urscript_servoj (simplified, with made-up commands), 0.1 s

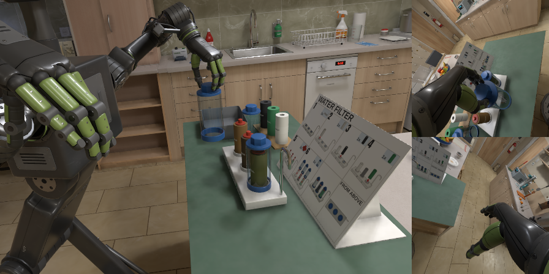R joints 38 110 7 117 112 -88 27, 307 -383 463, 0 0 -100, 100 0 0, 96, tips 15 -12 123, 21 106 124, 4 106 125, -13 107 122, -28 104 102. L joints 140 71 -109 132 99 -69 36, 362 208 359, 1 0 -100, -89 46 -1, 39, tips 14 -19 124, 23 -72 125, 5 -73 125, -10 -42 56, -22 -42 51. Torso joints 442. Base. Camera 543 -652 595, -21 88 -42, 98 19 -9
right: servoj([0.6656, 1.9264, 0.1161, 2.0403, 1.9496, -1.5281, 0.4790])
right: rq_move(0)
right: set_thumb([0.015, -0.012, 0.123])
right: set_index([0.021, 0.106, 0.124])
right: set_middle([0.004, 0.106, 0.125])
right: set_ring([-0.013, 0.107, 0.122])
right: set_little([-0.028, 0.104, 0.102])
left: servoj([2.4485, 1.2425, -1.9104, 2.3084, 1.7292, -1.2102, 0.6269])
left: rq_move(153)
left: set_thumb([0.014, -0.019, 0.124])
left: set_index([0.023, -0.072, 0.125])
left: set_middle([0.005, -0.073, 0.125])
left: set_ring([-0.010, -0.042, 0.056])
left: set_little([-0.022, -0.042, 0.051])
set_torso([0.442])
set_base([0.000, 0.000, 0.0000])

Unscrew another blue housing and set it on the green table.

right: servoj([0.6665, 1.9257, 0.1151, 2.0411, 1.9488, -1.5280, 0.4794])
left: servoj([2.3614, 1.2893, -2.0020, 2.4264, 1.5533, -1.1150, 0.7104])
left: rq_move(192)
left: set_thumb([0.017, -0.047, 0.116])
left: set_index([0.022, -0.057, 0.121])
left: set_middle([0.005, -0.059, 0.121])
left: set_little([-0.021, -0.042, 0.051])
set_base([0.000, 0.000, 0.0004])
